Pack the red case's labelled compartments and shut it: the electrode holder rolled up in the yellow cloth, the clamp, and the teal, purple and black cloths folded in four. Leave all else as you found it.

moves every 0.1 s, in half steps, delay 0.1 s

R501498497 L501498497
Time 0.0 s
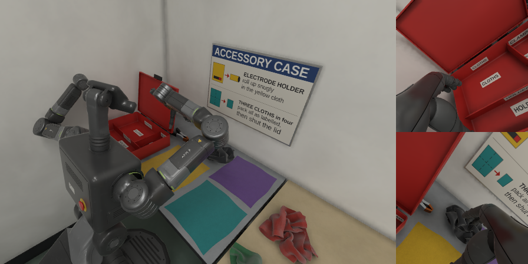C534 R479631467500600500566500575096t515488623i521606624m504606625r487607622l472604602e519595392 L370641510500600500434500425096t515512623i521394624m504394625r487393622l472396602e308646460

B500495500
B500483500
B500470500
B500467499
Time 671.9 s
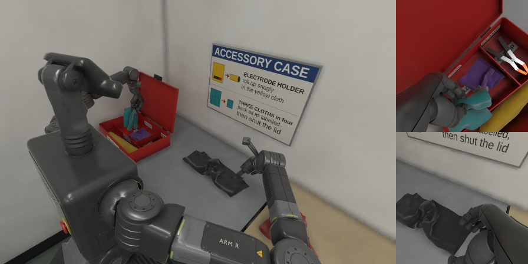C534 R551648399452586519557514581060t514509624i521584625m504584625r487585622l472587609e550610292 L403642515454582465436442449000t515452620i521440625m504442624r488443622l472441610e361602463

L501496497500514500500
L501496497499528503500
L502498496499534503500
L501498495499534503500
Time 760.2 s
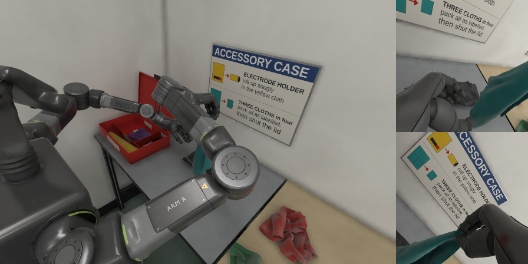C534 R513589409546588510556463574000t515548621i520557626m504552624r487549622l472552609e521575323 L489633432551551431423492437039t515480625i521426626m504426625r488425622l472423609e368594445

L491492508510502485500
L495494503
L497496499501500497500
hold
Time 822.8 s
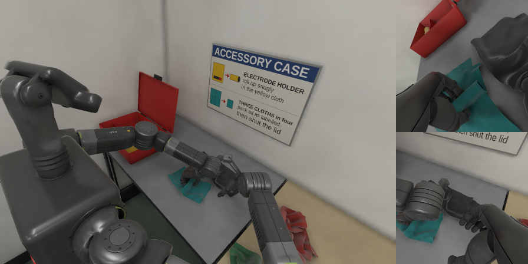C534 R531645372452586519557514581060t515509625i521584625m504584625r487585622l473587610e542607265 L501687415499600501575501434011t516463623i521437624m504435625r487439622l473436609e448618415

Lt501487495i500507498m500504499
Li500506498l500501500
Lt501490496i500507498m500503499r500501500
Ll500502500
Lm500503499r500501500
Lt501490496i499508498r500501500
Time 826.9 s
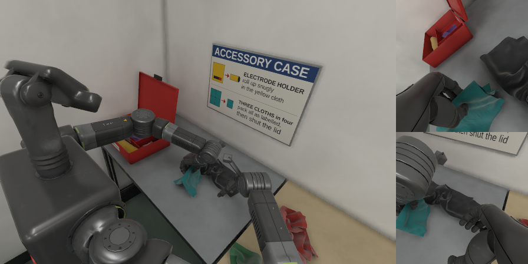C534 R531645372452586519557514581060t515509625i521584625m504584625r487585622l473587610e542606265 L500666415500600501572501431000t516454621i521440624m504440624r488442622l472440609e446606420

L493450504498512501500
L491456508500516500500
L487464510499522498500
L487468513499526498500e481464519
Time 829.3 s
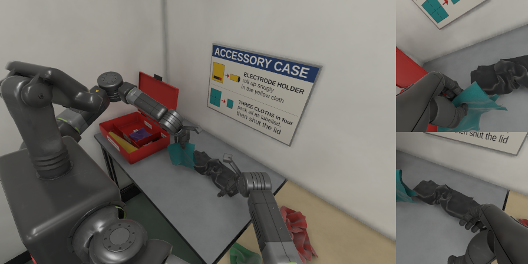C534 R531645372452586519557514581060t515509625i521584625m504584625r487585622l473587610e542607265 L488641428500600500472500404000t516454621i521440624m504440624r488442622l472440609e413576439

L487492510499528498500
L487492510499528498500
L486490508500526500500
L486490508500526500500
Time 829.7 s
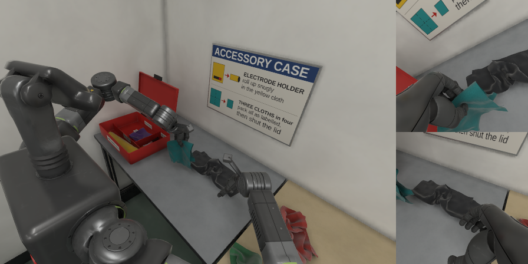C534 R531645372452586519557514581060t515509625i521584625m504584625r487585622l473587610e542607264 L485639430500600500451500413000t516454621i521440624m504440624r488442622l472440609e403578444

L486490508499526498500
L488492507499524498500
L490494506500520500500
L491496505500514500500
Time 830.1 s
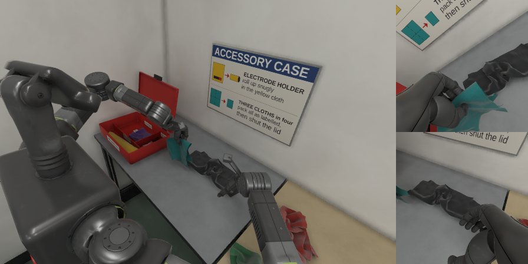C534 R531645372452586519557514581060t515509625i521584625m504584625r487585622l473587610e542607264 L484638431500600500438500422000t516454621i521440624m504440624r488442622l472440609e397578445

L495496503
hold
hold
L497498499502500499500
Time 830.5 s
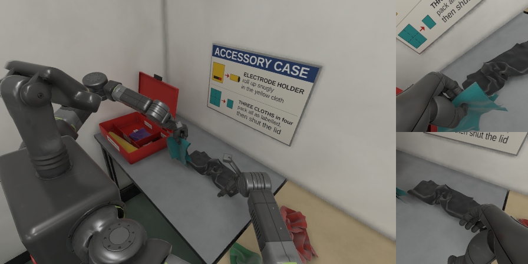C534 R531645372452586519557514581060t515509625i521584625m504584625r487585622l473587610e542607264 L483638432500600499434500425000t516454621i521440624m504440624r488442622l472440609e394579446

hold
hold
hold
hold
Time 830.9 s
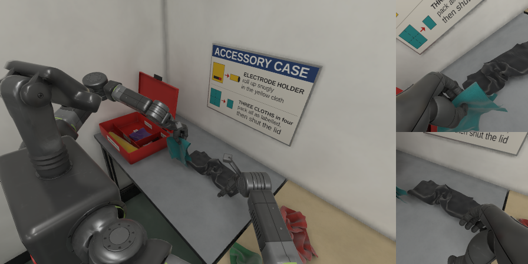C534 R531645372452586519557514581060t515509625i521584625m504584625r487585622l473587610e542607264 L483638432500600500434500425000t516454621i521440624m504440624r488442622l472440609e394579446

hold
hold
B506503500
B518508500
B532513500
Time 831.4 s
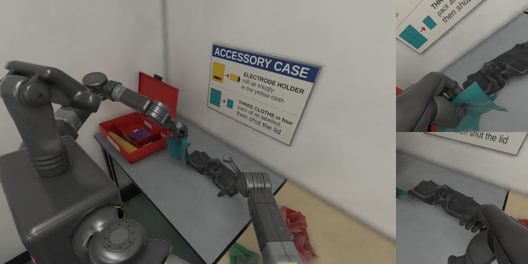C534 R532645373452586519557514581060t515509625i521584625m504584625r487585622l473587610e543607268 L483637432500600501434501425000t516454621i521440624m504440624r488442622l472440609e395579449

B539516500
B535515501
B523510501
hold
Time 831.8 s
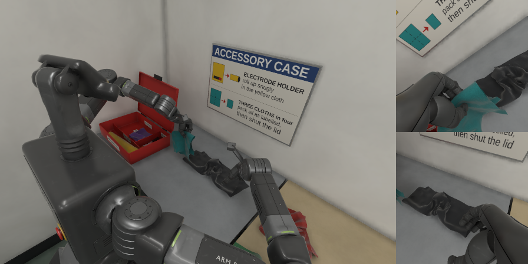C534 R538646392452586518557515581060t515509625i521584625m504584625r487585622l473587610e548607283 L489639451500600499435499424000t516454621i521440624m504440624r488442622l472440609e400579464

hold
hold
hold
hold
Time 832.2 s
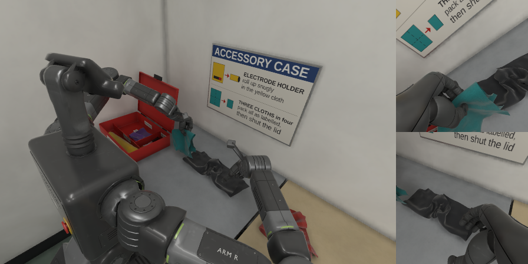C534 R537644389453586519557513581060t515509625i521584625m504584625r487585622l473587610e548606282 L488637448501600501434501425000t516454621i521440624m504440624r488442622l472440609e400579464

hold
hold
hold
hold
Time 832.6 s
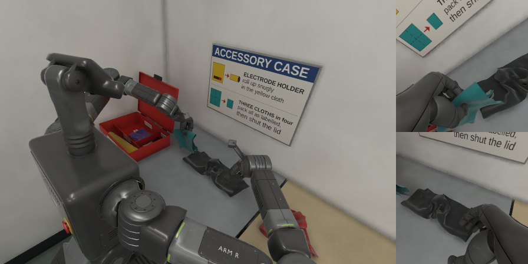C534 R537645391452586518557514581060t515509625i521584625m504584625r487585622l473587610e548607283 L489638450500600500435500424000t516454621i521440624m504440624r488442622l472440609e400579464

hold
hold
L493498504500504500500
L486496508498510501500
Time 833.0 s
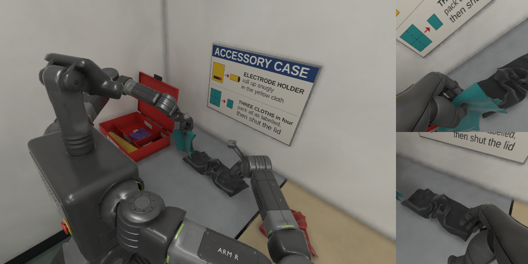C534 R537645390452586519557514581060t515509625i521584625m504584625r487585622l473587610e548607283 L489638450500600500434500425000t516454621i521440624m504440624r488442622l472440609e400579464

L479492512499516503500
L476492514498522504500
L473490517498526504500
L471490518498526504500
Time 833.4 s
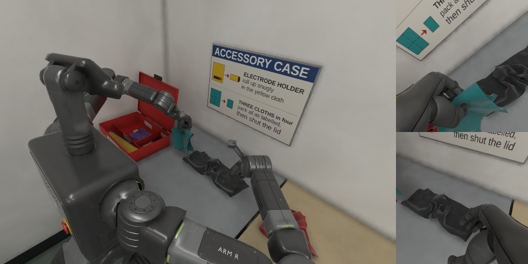C534 R537645390452586519557514581060t515509625i521584625m504584625r487585622l473587610e548607283 L485637452498600499425498434000t516454621i521440624m504440624r488442622l472440609e392580465

L469490519498526504500
L470492520498528504500
L472492519498528504500
L471490518498528504500
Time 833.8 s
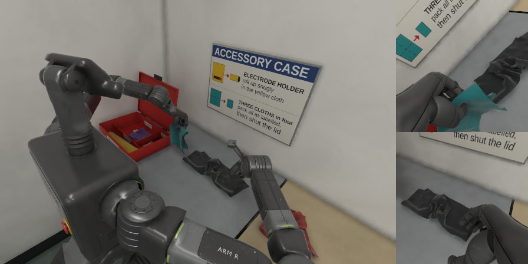C534 R537645390452586518557514581060t515509625i521584625m504584625r487585622l473587610e548607283 L479635456495600498414495450000t516454621i521440624m504440624r488442622l472440609e383583465

L471490518498526504500
L471490518498526504500e470504497
L472492519498528504500e472500496
L471490518498528504500e475504497
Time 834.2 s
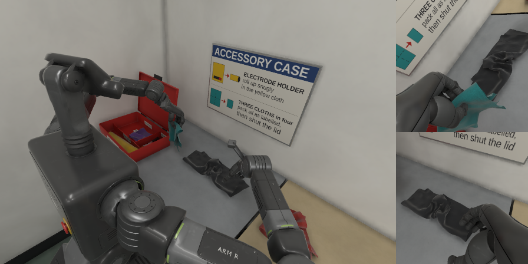C534 R537645390452586518557514581060t515509625i521584625m504584625r487585622l473587610e548606283 L474634460492600498407492465000t516454621i521440624m504440624r488442622l472440609e377584465

L471492518499528505500
L471492518499528505500
L470492520498528504500
L466492521498526504500
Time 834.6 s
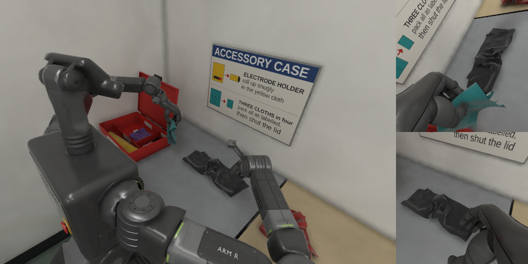C534 R537645390452586518557514581060t515509625i521584625m504584625r487585622l473587610e548606283 L468632464488599499402488485000t515454621i521440624m504440624r488442622l472440609e372585465

L462496523499526505500
L462496523501528506500
L461498524503528505500
L459498525503528505500
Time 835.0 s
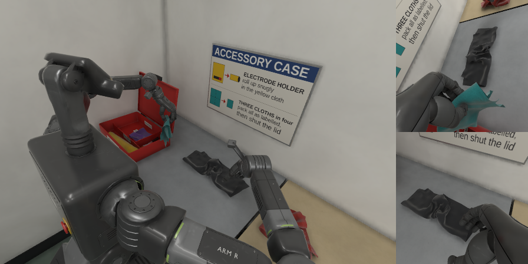C534 R537645390452586518557514581060t515509625i521584625m504584625r487585622l473587610e548606283 L461632468484599501401484504000t515454621i521440624m504440624r488442622l472440609e368588464

L459498525500526504500
L459498525500526504500
L459498525502528503500
L459498525503528505500e485500495
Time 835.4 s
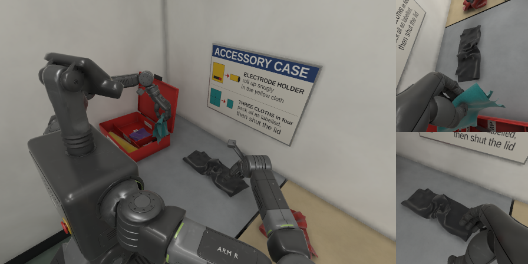C534 R537645390452586518557514581060t515509625i521584625m504584625r487585622l473587610e548606283 L452632475482598506405481525000t515453621i521440624m504440624r488442622l472440609e364590463

L459498525503528505500e491496496
L462498523500526504500
L476498514499516503500
L490498506
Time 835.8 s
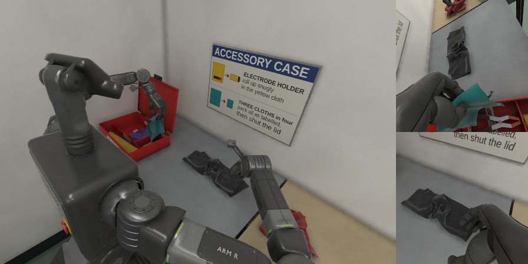C534 R537645390452586518557514581060t515509625i521584625m504584625r487585622l473587610e548607283 L444632480480598510412478542000t515453621i521440624m504440624r488442622l472440609e362590463

hold
hold
hold
hold
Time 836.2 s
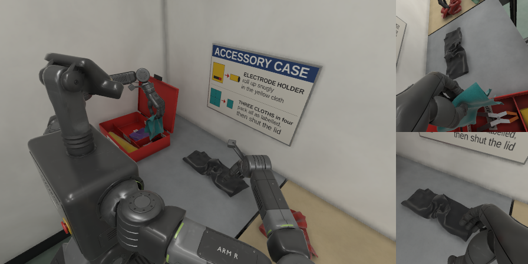C534 R537645391452586518557514581060t515509625i521584625m504584625r487585622l473587610e548607283 L443632481480597511413478543000t515453621i521440624m504440624r488442622l472440609e362590463

hold
L502498499
hold
hold
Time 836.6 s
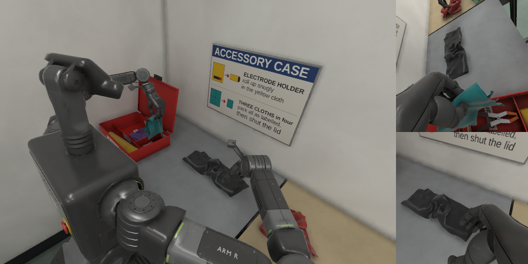C534 R537645391452586518557514581060t515509625i521584625m504584625r487585622l473587610e548607283 L444632481480597511413477543000t515453621i521440624m504440624r488442622l472440609e362590463

hold
L482498509501512502500
L465498519502522503500
L457498526502526503500
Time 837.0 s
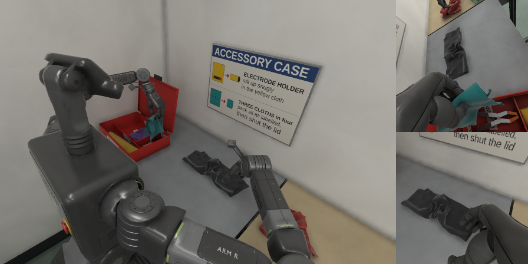C534 R537645390452586518557514581060t515509625i521584625m504584625r487585622l473587610e548607283 L441632482480597512415476548000t515453621i521440624m504440624r488442622l472440609e361591463

L457500526503526505500
L458500528503526505500
L458500530503522505500
L456502536504514507500
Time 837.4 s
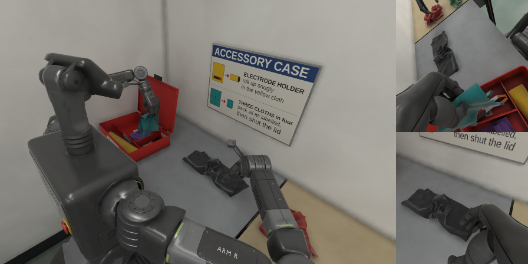C534 R537645391452586518557514581060t515509625i521584625m504584625r487585622l473587610e548607283 L433632488480596518426473562000t515453621i521440624m504440624r488442622l472440609e360592462

L454506540505506509500
L452508541508502509500e490496495
L451508543508502509500
L452506545508502509500
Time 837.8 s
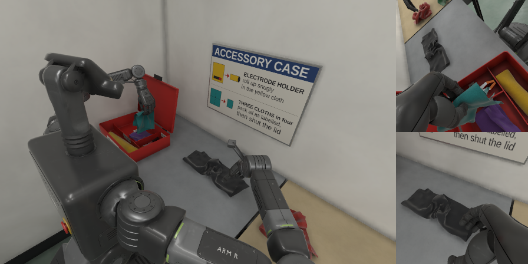C534 R537645391452586518557514581060t515509625i521584625m504584625r487585622l473587610e548607283 L423633497475594523431466564000t515453621i521440624m504440624r488442622l472440609e358591462

L454508544507502508500
L453510542509502506500
L451510543509502506500
L453512542508500509500
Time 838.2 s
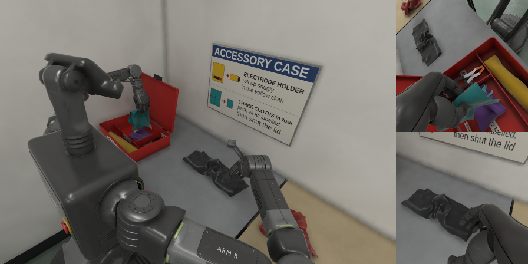C534 R537645391452586518557514581060t515509625i521584625m504584625r487585622l473587610e548607283 L414635505471592527433460563000t515453621i521440624m504440624r488442622l472440609e358592461

L455516541508500509500
L457520540508502509500
L457524540510502508500e496502500
L458526539510500508500e497502499
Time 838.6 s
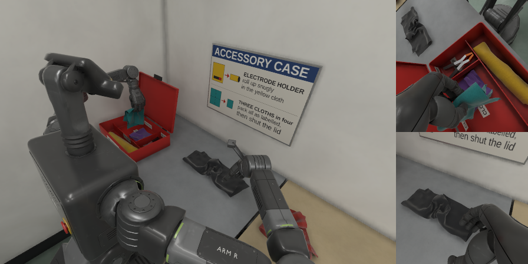C534 R537645391452586518557514581060t515509625i521584625m504584625r487585622l473587610e548606283 L403640516465588533437452561000t515453621i521440624m504440624r488442622l472440609e357594461

L458528539510500508500e499502503
L458530539508500509500
L458528539510500508500
L461528535509500506500
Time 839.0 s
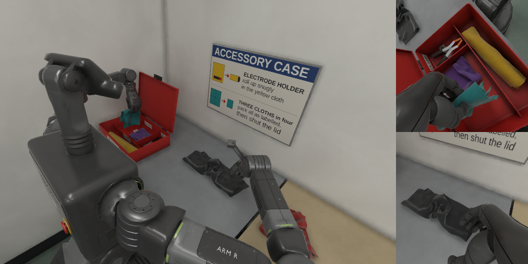C534 R537645391452586518557514581060t515509625i521584625m504584625r487585622l473587610e548607283 L395645524461584537440446558000t515453621i521440624m504440624r488442622l472440609e357594462

L463526532507500508500
L472518526506500506500
L481514519505500504500
L489506509504500502500
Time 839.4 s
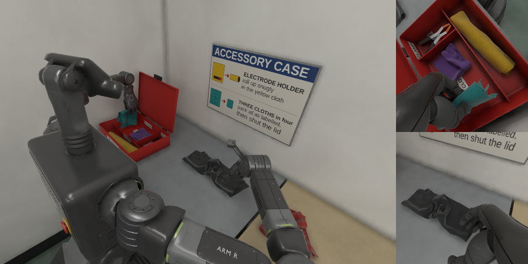C534 R537645391452586518557514581060t515509625i521584625m504584625r487585622l473587610e548607283 L387651532456580542443440555000t515453621i521440624m504440624r488442622l472440609e359596462

hold
hold
hold
hold
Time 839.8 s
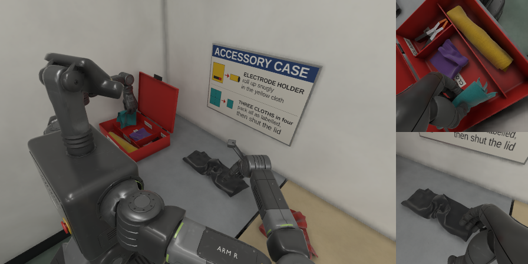C534 R537645391452586518557514581060t515509625i521584625m504584625r487585622l473587610e548607283 L386652533456579543443439555000t515453621i521440624m504440624r488442622l472440609e359597462

hold
L501496497
hold
hold
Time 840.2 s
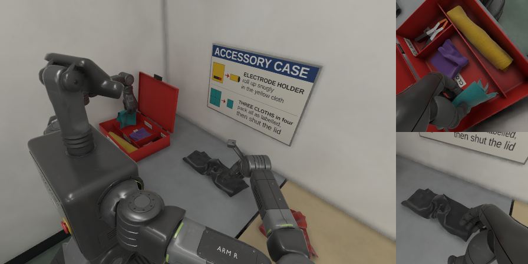C534 R537645391452586518557514581060t515509625i521584625m504584625r487585622l473587610e548607283 L386652532456579543443439555000t515453621i521440624m504440624r488442622l472440609e359597462

hold
hold
L497498502501500502500
L491502505504500502500
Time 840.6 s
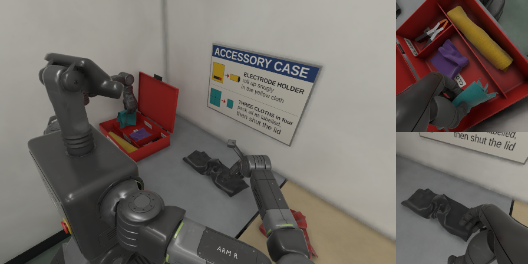C534 R537645391452586518557514581060t515509625i521584625m504584625r487585622l473587610e548607283 L386652532456579543443439555000t515453621i521440624m504440624r488442622l472440609e359597462

L486504511506500506500
L482506516507500508500
L482506520508500509500
L480508521510500508500
